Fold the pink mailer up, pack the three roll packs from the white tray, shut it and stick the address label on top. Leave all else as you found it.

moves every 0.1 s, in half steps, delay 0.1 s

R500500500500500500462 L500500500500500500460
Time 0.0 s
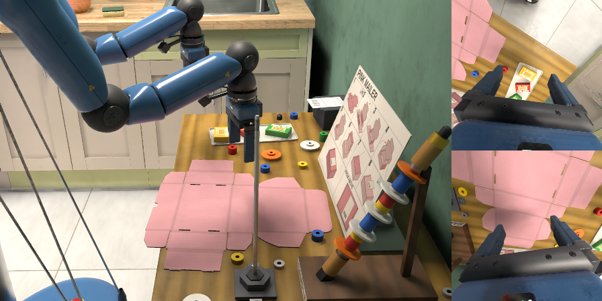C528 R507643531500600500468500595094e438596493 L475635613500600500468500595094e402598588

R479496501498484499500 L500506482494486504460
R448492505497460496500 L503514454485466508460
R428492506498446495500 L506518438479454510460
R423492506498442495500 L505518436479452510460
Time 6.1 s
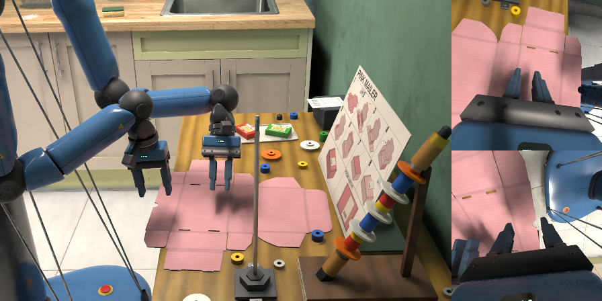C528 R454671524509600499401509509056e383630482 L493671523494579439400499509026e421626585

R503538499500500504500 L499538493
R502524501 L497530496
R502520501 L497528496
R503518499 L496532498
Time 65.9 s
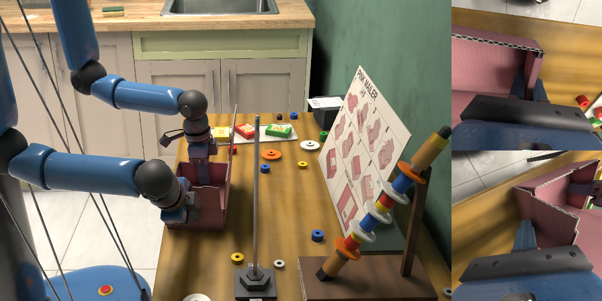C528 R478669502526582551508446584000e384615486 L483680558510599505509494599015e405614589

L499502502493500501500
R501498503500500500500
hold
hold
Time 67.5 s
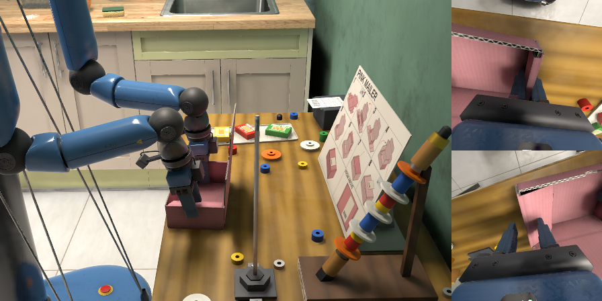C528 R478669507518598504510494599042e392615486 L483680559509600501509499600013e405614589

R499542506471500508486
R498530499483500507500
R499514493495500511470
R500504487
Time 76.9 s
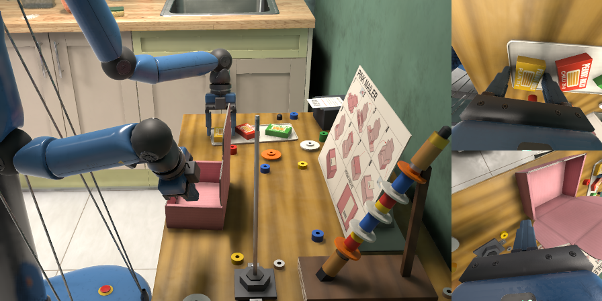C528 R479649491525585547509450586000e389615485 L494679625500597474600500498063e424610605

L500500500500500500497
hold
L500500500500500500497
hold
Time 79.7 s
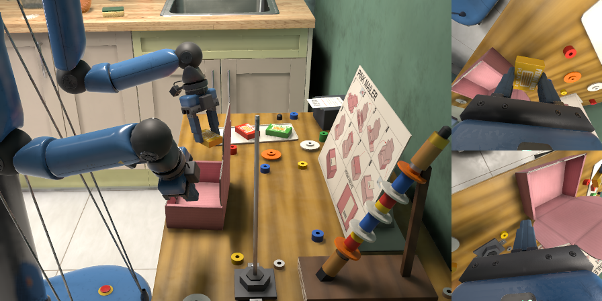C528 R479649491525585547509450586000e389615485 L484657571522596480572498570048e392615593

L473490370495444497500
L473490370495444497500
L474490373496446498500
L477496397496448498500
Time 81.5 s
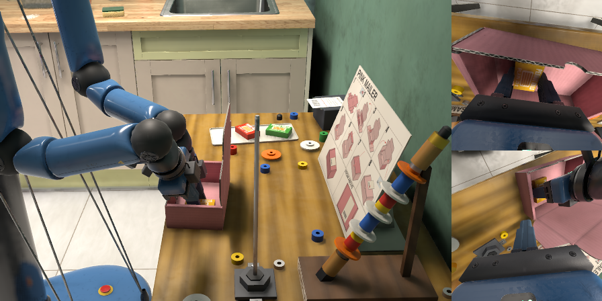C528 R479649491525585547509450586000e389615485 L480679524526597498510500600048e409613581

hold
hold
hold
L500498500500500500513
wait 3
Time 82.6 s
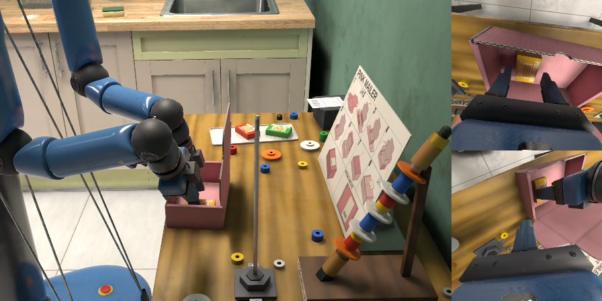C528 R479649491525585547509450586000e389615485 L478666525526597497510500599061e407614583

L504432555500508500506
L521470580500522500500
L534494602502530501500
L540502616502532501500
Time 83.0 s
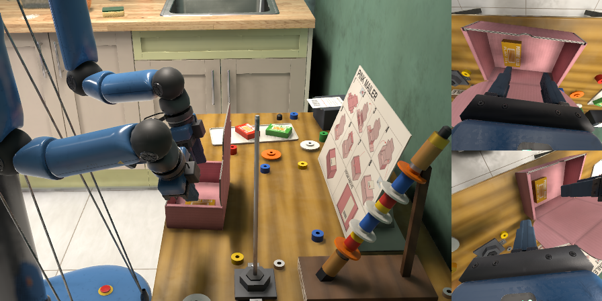C528 R479649491525585547509450586000e389615485 L482657541525597494524500597067e402615589

L541504619500530500500
L540506621500530500500
L542506622501530498500
L542504622501530498500
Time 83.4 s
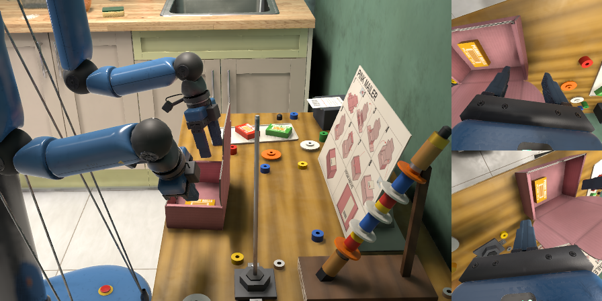C528 R479649491525585547509450586000e389615485 L491658567523597487546501589067e400615592

L542504622503530499500
L543506624502530501500
L544504622502530501500
L542504622503530499500
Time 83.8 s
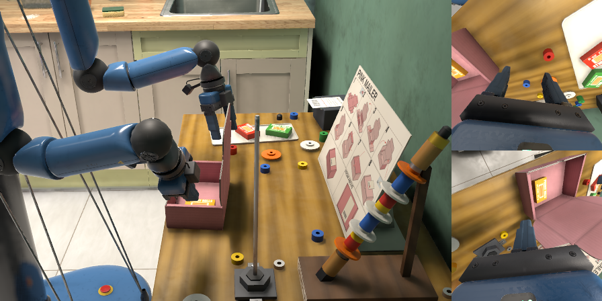C528 R479649491525585547509450586000e388615485 L500659594519597482565501576067e410614594

L541506623503530499500
L541504623500528500500
L542504622500528500500
L542504622502530501500
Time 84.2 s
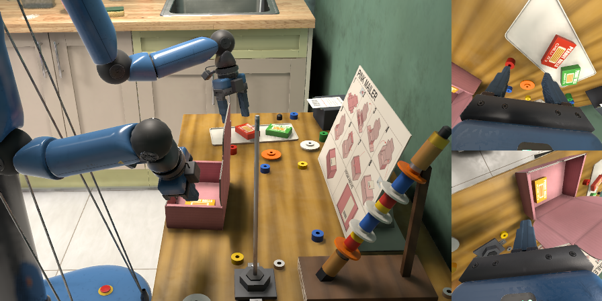C528 R479649491525585547509450586000e388615485 L508661621515596478580501560067e426610604

L531502596503524499500
L515500546
hold
L499498497502500501500
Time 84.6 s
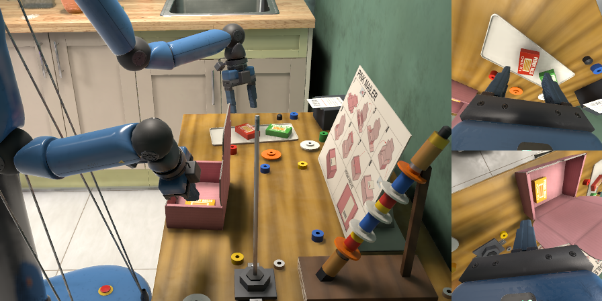C528 R479649491525585547509450586000e389615485 L513661634513596477586500551067e433605611

hold
hold
L506536492
L512568486
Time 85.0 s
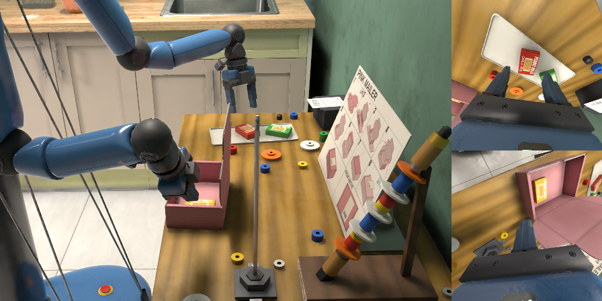C528 R479649491525585547509450586000e388615485 L513664633513597477586500550067e434605610

L510566485
L508548488
L505538489
L504530491
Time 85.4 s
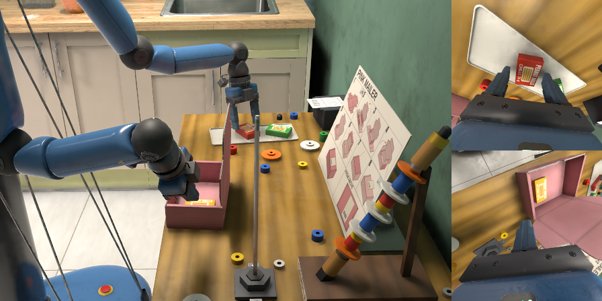C528 R479649491525585547509450586000e389615485 L515676630513597477586500550067e436604610

L502518496
hold
L500498500
L500498500500500500497
hold
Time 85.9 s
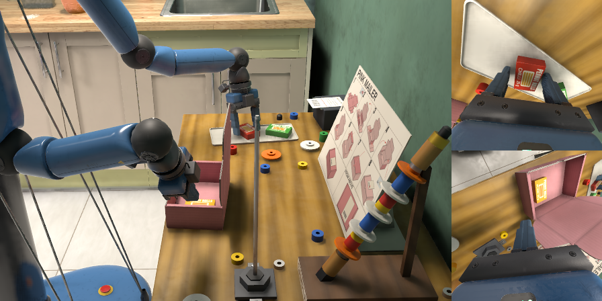C528 R479649491525585547509450586000e389615485 L515678629513597477586500550067e437604610

hold
L500500500500500500497
hold
L500498500500500500497
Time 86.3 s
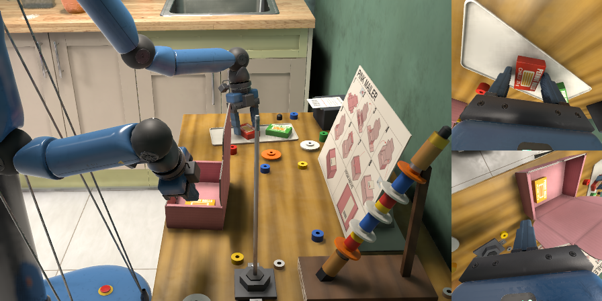C528 R479649491525585547509450586000e389615485 L515679629513597477586500550061e437604610

hold
L500500500500500500497
L498500499
L500498500500500500497
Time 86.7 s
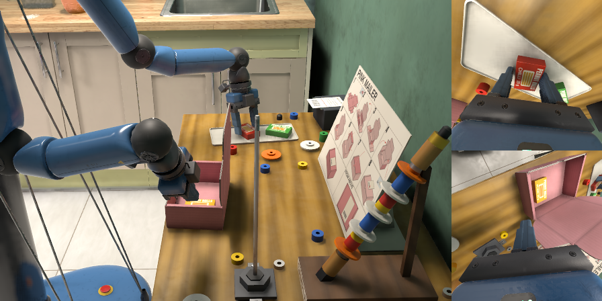C528 R479649491525585547509450586000e389615485 L515679629513597477586500550055e437604610

hold
L500500500500500500497
hold
L498500499500500500497
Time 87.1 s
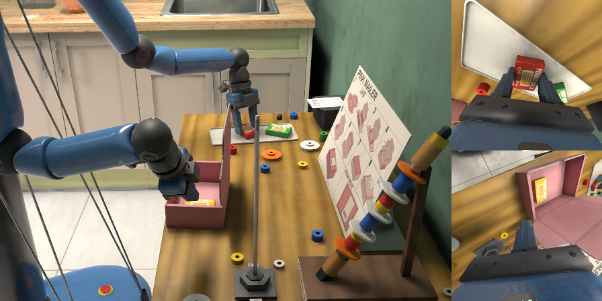C528 R479649491525585547509450586000e389615485 L515678629513597477586501550049e437604610

hold
hold
hold
hold
L498452499
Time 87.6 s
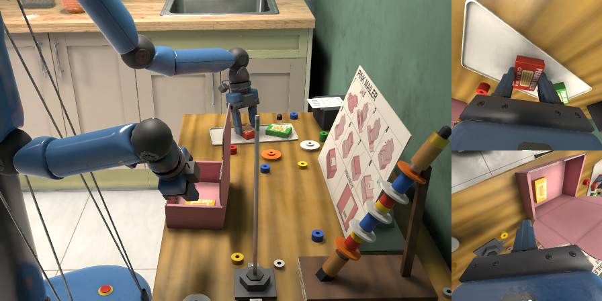C528 R479649491525585547509450586000e389615485 L515678629513597477586501550048e437604610

L495410493501498498500
L477410471501490498500
L457434443498482499500
L438462418496472498500
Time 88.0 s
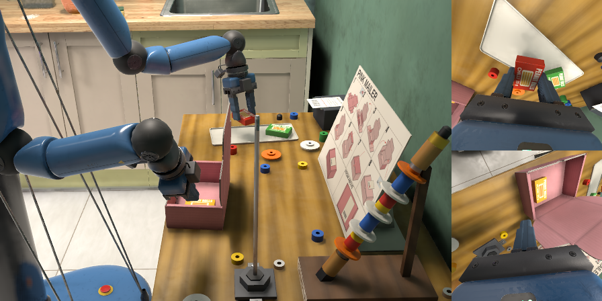C528 R479649491525585547509450586000e389615485 L511661623515596479582499557048e428609605

L427482401496466498500
L423490395496464498500
L425490391496464498500
L431490387496464498500
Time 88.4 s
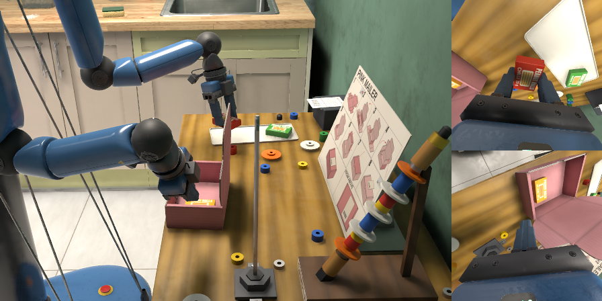C528 R479649491525585547509450586000e389615485 L495658601523596482565499576048e405614594

L439490385497464496500
L448490380497464496500
L454490377496464498500
L462490374496464498500
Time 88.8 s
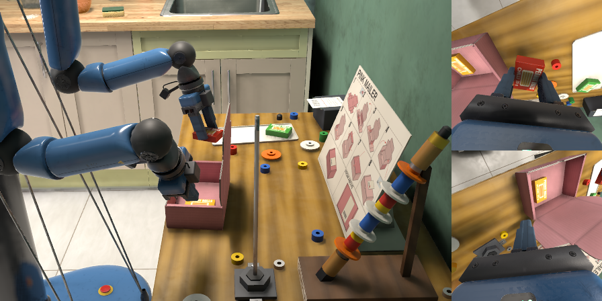C528 R479649491525585547509450586000e389615485 L483656575529595489541498591048e389614594

L469492373496464498500
L475496376496462496500
L480504383496460498500
L494538410498474504500
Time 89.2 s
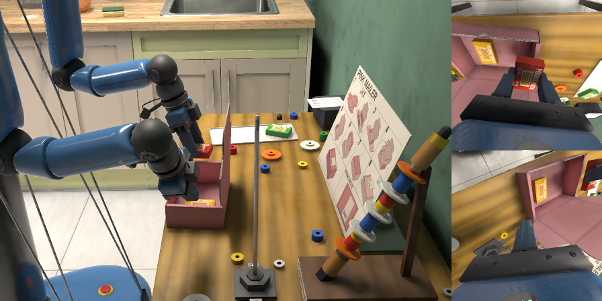C528 R479649491525585547509450586000e389615485 L478655549533594496513499599048e393615595

L509574442498492508500
L519590471499500511500
L521584490499500511500
L514564498499500506500
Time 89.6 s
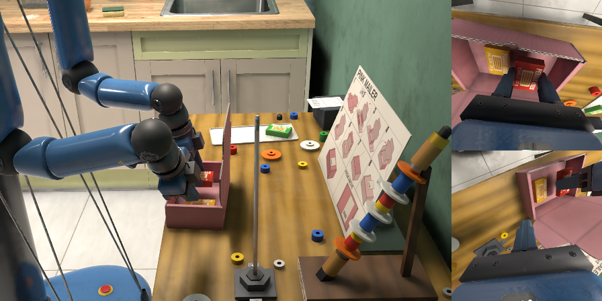C528 R479649491525585547509450586000e388615485 L481673541527596498509500600048e401615590

L510542498
L505520498
hold
hold
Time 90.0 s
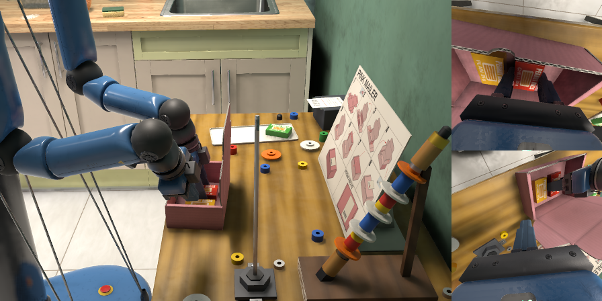C528 R479649491525585547509450586000e388615485 L482678540526596497510500600048e403615589

L499498502500500500512
hold
hold
L500500500
hold
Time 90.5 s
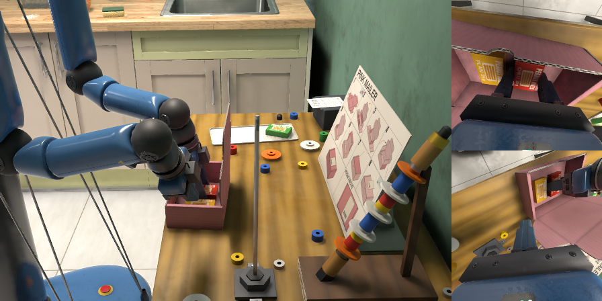C528 R479649491525585547509450586000e389615485 L482678540526596497510500600060e402615589

hold
L498492499
L491454500
L484414505500500500508
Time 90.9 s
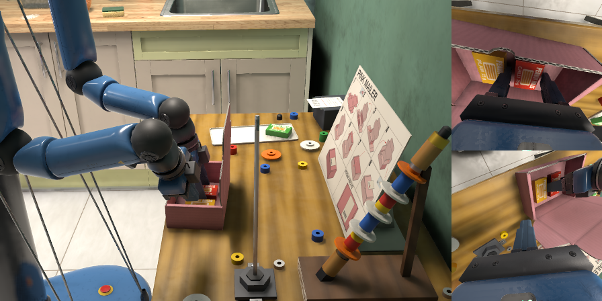C528 R479649491525585547509450586000e389615485 L481674540526596497510500600060e402615589

L488402525500502500500
L498416548500504500500
L521452584499508497500
L538486613500510496500
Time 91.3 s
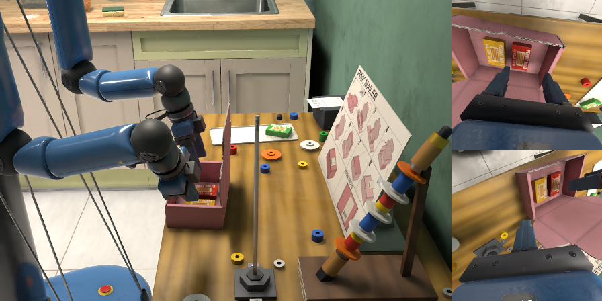C528 R479649491525585547509450586000e389615485 L482657551527596496513501599068e397615593

L547504626499512493500
L549506625499512493500
L553506622499510493500
L558506621499510493500
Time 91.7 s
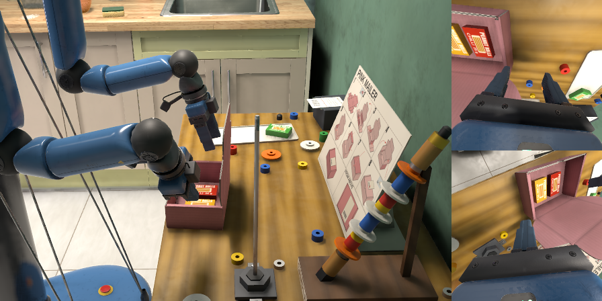C528 R479649491525585547509450586000e389615485 L492658578531595492522502598068e395615593

L566506618501512494500
L574506615501512494500
L580506609499512493500
L586506605499510493500
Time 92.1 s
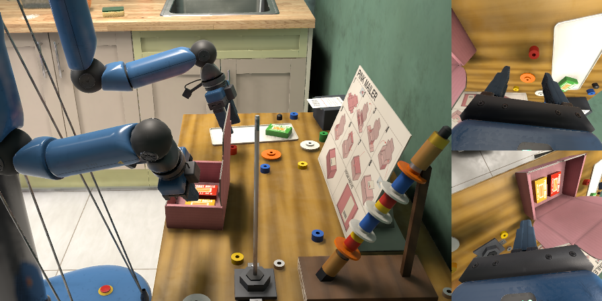C528 R479649491525585547509450586000e388615485 L507659602534593487531502595068e409614595

L590504601501510494500
L592504597501512494500
L594504598499512493500
L587504590498510495500
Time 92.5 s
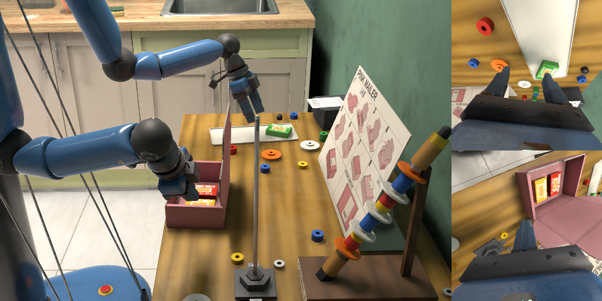C528 R479649491525585547509450586000e388615485 L527661624537591483539501592068e430608605

L555500556
L519498521
hold
hold
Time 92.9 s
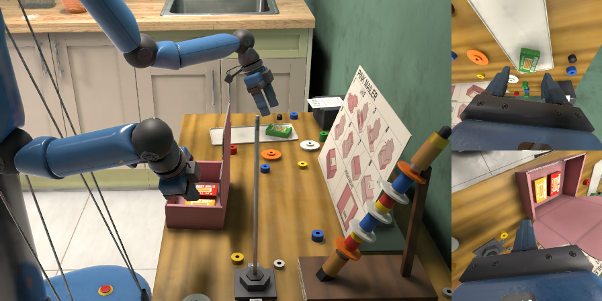C528 R479649491525585547509450586000e389615485 L534661631538591482541501591068e438603610

L500500500501500498500
hold
L508520497
L521552493500498500500
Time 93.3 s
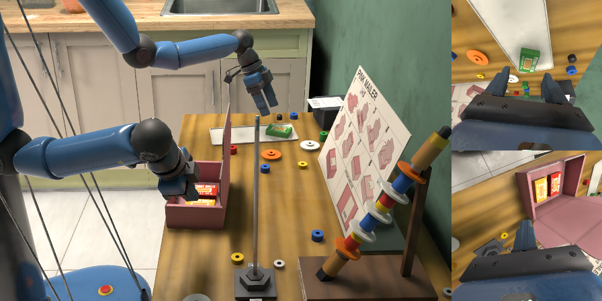C528 R479649491525585547509450586000e388615485 L534663631539591482541500591068e439603610

L527566491
L522556491500498500500
L517544493
L514536494
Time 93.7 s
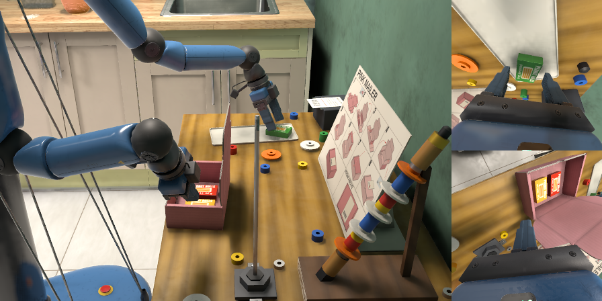C528 R479649491525585547509450586000e389615485 L540675629539591483540501592068e446599611

L509524496
hold
hold
L500500500500500500497
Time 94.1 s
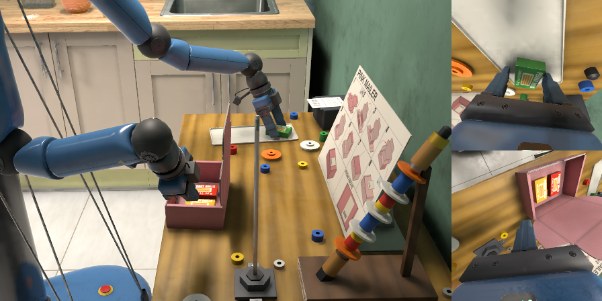C528 R479649491525585547509450586000e389615485 L541678629539591483540500592068e448597612

L500500500
hold
L498500499500500500497
hold
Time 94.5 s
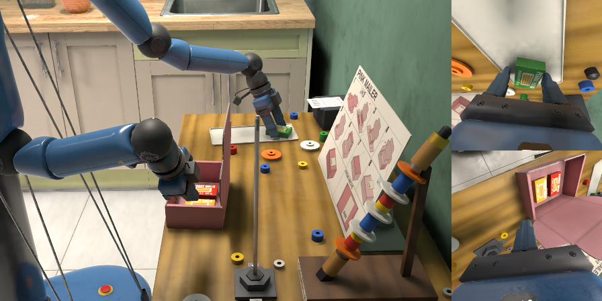C528 R479649491525585547509450586000e388615485 L541679629539591483540500592062e448597612

L500498500500500500497
hold
L499500502500500500497
hold
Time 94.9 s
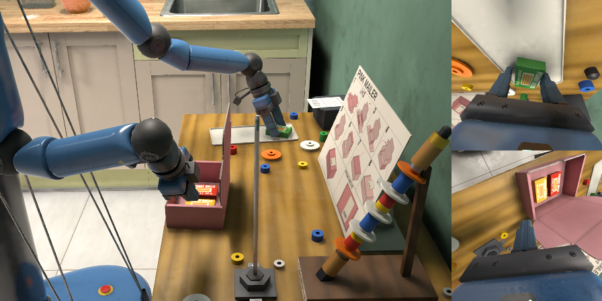C528 R479649491525585547509450586000e389615485 L541678629539591483540500592056e448597612

L500500500500500500497
hold
L500498500500500500497
hold
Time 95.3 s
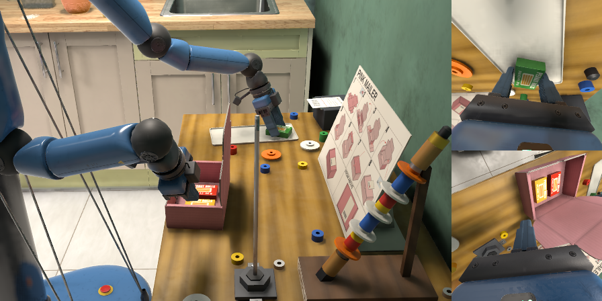C528 R479649491525585547509450586000e389615485 L541678629539591483540500592050e448597612

L500500500500500500497
hold
L500500500500500500497
hold
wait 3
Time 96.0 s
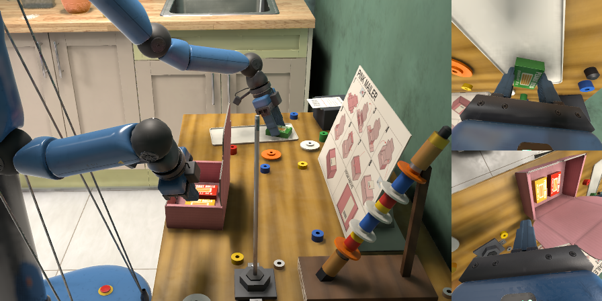C528 R479649491525585547509450586000e389615485 L541678629539591483540500592048e449597612

L498454499
L490410493
L465410476500496500500
L435434456500494500500
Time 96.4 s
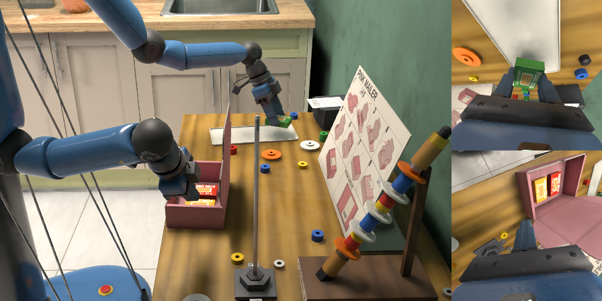C528 R479649491525585547509450586000e389615485 L538665627539591483539500592048e440603608

L410460438500492500500
L398482427500492500500
L391492423500492500500
L389492422500490500500
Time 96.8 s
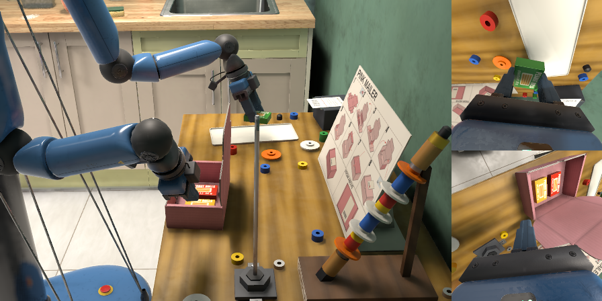C528 R479649491525585547509450586000e389615485 L517659612540591486533500594048e417613598

L393490415500490500500
L400490410497490501500
L411490400497490501500
L423492390500490500500
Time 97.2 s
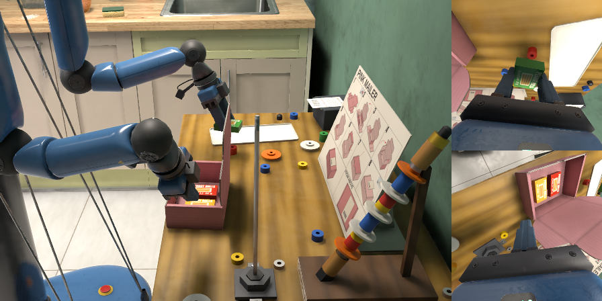C528 R479649491525585547509450586000e389615485 L495657592541591489525500597048e392615592

L435492383500492500500
L448490376497492501500
L460490373497490501500
L467492369500490500500
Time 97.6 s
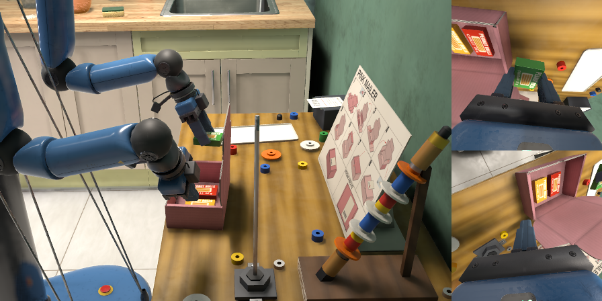C528 R479649491525585547509450586000e389615485 L484655566542591493518500598048e385614597

L468492366500492500500
L469494369497492501500
L480518387497492501500
L493546411497494501500
